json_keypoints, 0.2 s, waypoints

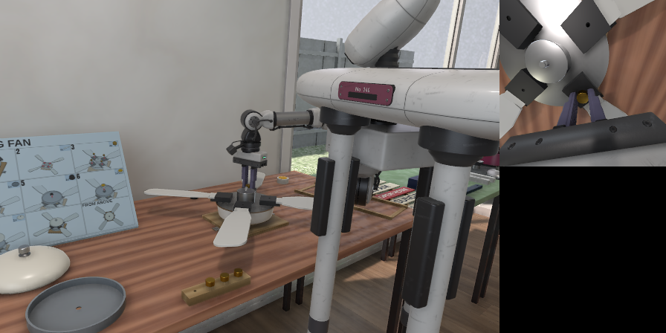R 602 142 105, 0 0 -100, 85 53 0, 20. Base. Camera -510 637 490, 88 -39 -25, -40 -92 4
{"arm": {"points": [601.8, 141.4, 225.4, 584.9, 131.1, 105.3, 619.0, 152.5, 105.4]}, "base": [0.0, 0.0, 0.000]}

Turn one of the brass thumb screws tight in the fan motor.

{"arm": {"points": [601.9, 141.5, 224.5, 577.4, 129.4, 104.4, 626.7, 154.2, 104.5]}}
